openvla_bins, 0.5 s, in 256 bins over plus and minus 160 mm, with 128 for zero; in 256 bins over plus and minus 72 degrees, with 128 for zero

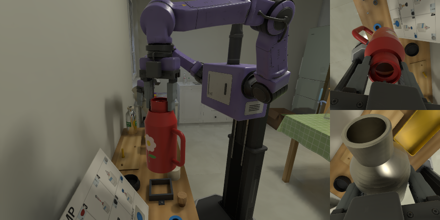R -111 -48 986, -10 92 37, 58 -25 78, 77. L -12 -16 482, 1 95 31, -92 -12 38, 53. Base. Camera 564, -1 -95 -31

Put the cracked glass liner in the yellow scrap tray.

139 140 202 111 161 122 181 128 128 128 128 128 128 117 128 128 128
